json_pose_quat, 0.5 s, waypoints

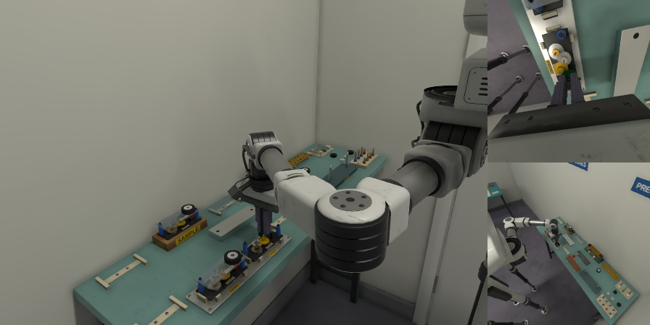R 596 150 858, 0 0 -100, 100 0 0, 9. Base. Camera 160 734 1347, 60 -70 -39, -78 -63 -5
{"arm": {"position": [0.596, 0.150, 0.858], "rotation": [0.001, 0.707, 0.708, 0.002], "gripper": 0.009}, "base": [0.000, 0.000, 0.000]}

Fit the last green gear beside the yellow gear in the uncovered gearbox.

{"arm": {"position": [0.596, 0.150, 0.854], "gripper": 0.024}}
